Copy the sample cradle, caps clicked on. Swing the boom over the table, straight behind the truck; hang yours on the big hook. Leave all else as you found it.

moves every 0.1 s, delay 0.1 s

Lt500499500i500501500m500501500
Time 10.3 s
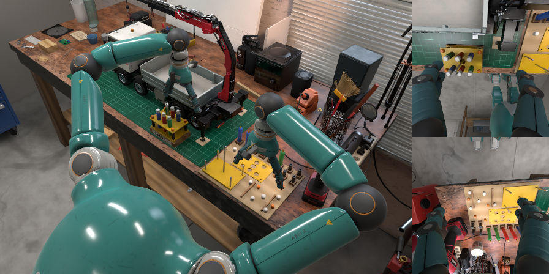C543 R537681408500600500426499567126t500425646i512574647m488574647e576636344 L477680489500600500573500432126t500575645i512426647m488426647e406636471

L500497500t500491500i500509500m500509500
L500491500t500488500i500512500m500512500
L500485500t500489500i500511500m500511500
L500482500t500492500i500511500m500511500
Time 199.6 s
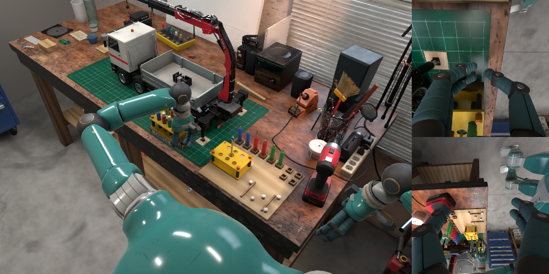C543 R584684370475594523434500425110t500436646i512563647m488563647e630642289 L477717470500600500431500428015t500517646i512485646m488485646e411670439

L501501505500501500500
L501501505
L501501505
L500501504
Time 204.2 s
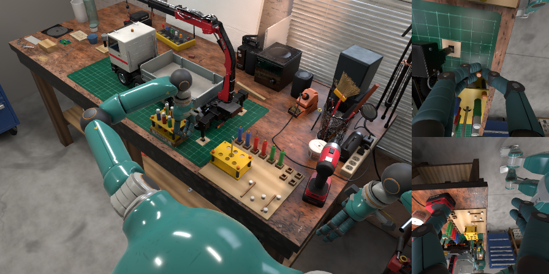C543 R584684370475594523434501425110t500436646i512563647m488563647e630641289 L479702474501600501448501415002t500510646i512493646m488488647e415663442

Re500501500 L522468496501468501500e522481511
Re499499500 L531473496501469501500e528483513
Re500501500 L536482495501469501500e532486513
Re500500499 L540489494501468500500e534486512
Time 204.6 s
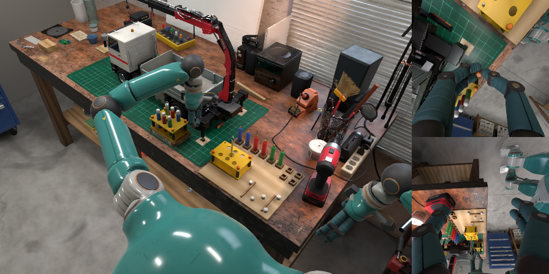C543 R584684370475594523434501425110t500436646i512563647m488563647e630641289 L491691473499600502492502400002t500510646i512493646m488488647e426656447

Re500500500 L542496494501468500500e535486510
L542502493501468501500e537488509
L541506494502468501500e537493508
L537514495502469501500e534501507
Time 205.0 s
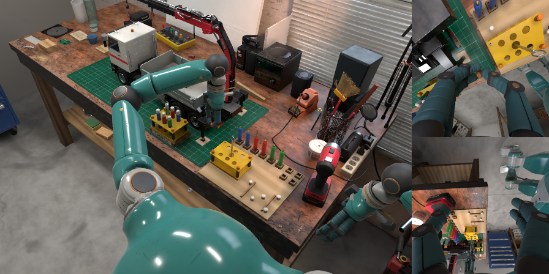C543 R584684370475594523434501425110t500436646i512563647m488563647e630641289 L509691470496600502539504408002t500510646i512493646m488488647e442651451

L531521496501471500500e529506506
L521523497501477500500e519508504
L511523498501484500500e509508502
L504518499500492500500
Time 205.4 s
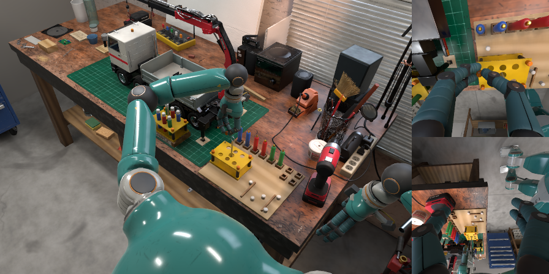C543 R584684370475594523434500425110t500436646i512563647m488563647e630642289 L519699469495600502566505425002t500510646i512493646m488488647e450653453

L501512500
L500508500
L500504500
L500502500
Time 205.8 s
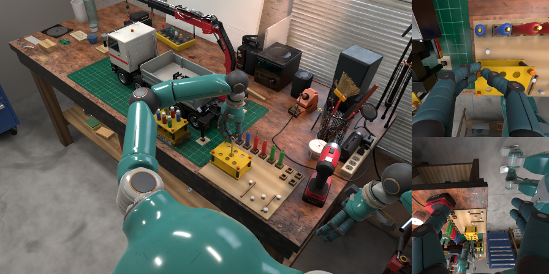C543 R584684370475594523434500425110t500436646i512563647m488563647e630641289 L519704469495600502569505428002t500510646i512493646m488488647e451656453

hold
L500501500
hold
hold
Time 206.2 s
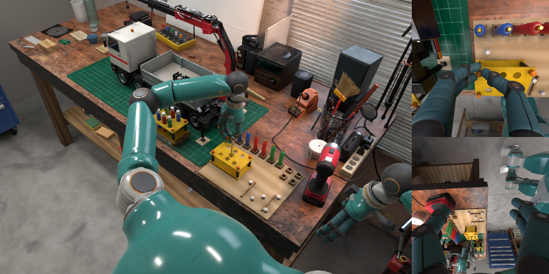C543 R584684370475594523434500425110t500436646i512563647m488563647e630641289 L519705469495600502569505428002t500510646i512493646m488488647e451656453

hold
L500493500
L499487500
L496484499
L493488498
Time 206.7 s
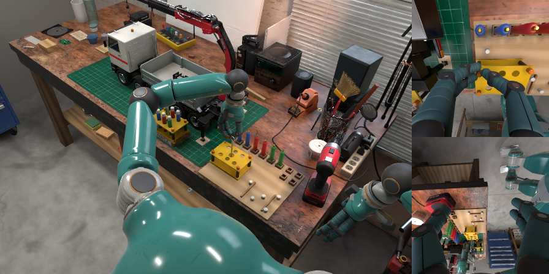C543 R584684370475594523434500425110t500436646i512563647m488563647e630641289 L519701469495600502569505428002t500510646i512493646m488488647e450654453

L494499499
L497511500499499500500
L499513500
L500509500
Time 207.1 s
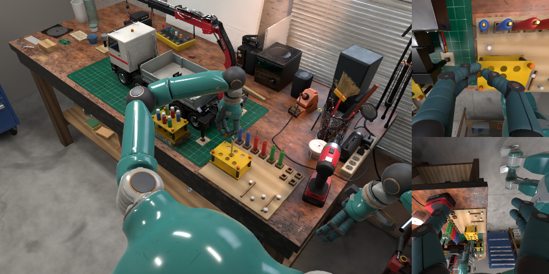C543 R584684370475594523434500425110t500436646i512563647m488563647e630641289 L517702468495600501569504428002t500510646i512493646m488488647e448655453

L501505500
L500504500
L500503500
L500502500
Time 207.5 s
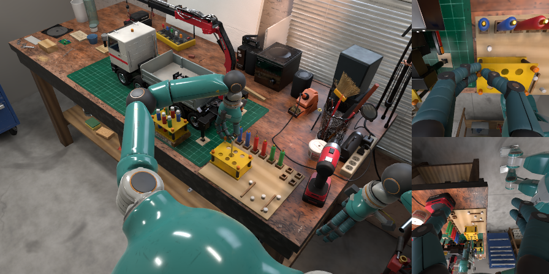C543 R584684370475594523434500425110t500436646i512563647m488563647e630641289 L517704468495600501569504428002t500510646i512493646m488488647e448656453

hold
hold
L500501500
L500502500
L500504500
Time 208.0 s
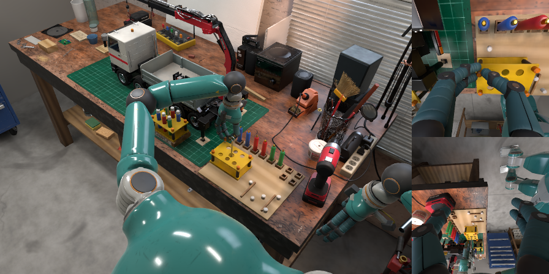C543 R584684370475594523434500425110t500436646i512563647m488563647e630641289 L517705468495600501569504428002t500510646i512493646m488488647e448656453

L500505500
L500505500
L500505500
L500505500
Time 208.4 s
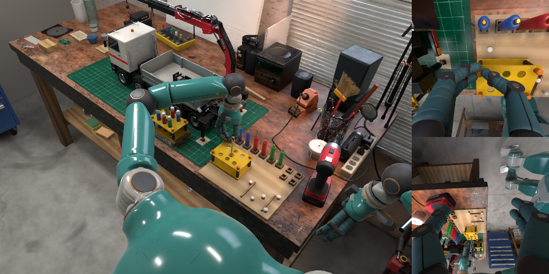C543 R584684370475594523434500425110t500436646i512563647m488563647e630641289 L517707468495600501569504428002t500510646i512493646m488488647e448657453

hold
hold
hold
Lt500499500m500503499
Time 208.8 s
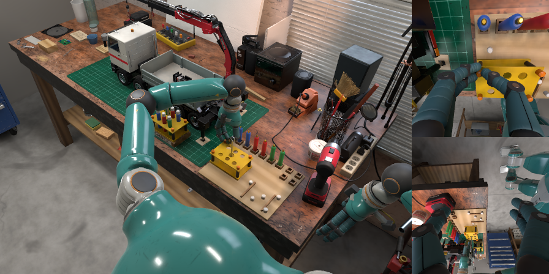C543 R584684370475594523434500425110t500436646i512563647m488563647e630641289 L517708468495600501569504428002t500510646i512493646m488488647e448657453

Lt500499500m500501500
Lt500502500i500498500m500498500
Lt500503500i500497500m500497500
Lt500504499i500495500m500496499
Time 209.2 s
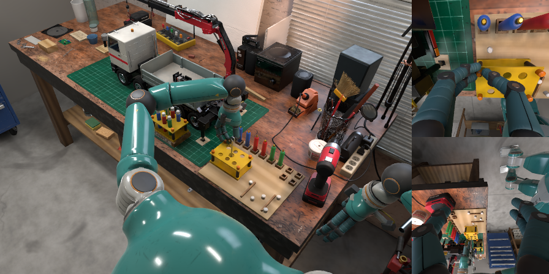C543 R584684370475594523434500425110t500436646i512563647m488563647e630641289 L517708468495600501569504428006t500512646i512492646m488486648e448657453

Lt500505500i500493501m500495500
Lm500498500
Li500496501
Li500497500m500501499
